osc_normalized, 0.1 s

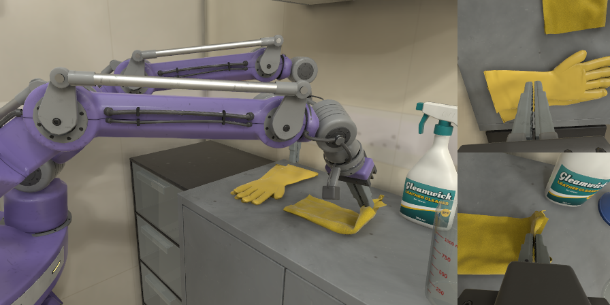R 739 65 964, 48 39 -79, 73 -68 11, 3. L 616 296 984, 0 0 -100, -69 -73 0, 2. Camera 485 -587 1278, -6 95 -30, 100 6 1

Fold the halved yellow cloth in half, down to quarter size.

[-0.081, 0.075, 0.028, -0.055, -0.052, 0.005, 1.00, 0.000, 0.000, 0.000, 0.000, 0.000, 0.000, 0.85]
